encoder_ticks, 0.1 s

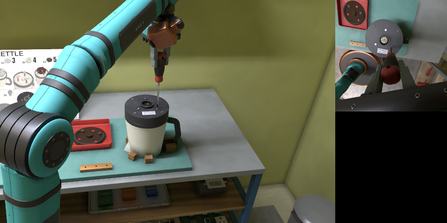R joints 61 4 71 0 105 120, 352 -532 390, 0 0 -100, -2 -100 0, 31. Base. Camera -412 10 811, 67 -51 -54, -57 -82 7
2745,2092,2857,2047,3239,3409,31,0,0,2048

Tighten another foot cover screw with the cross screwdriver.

2746,2094,2857,2051,3242,3654,22,0,0,2048
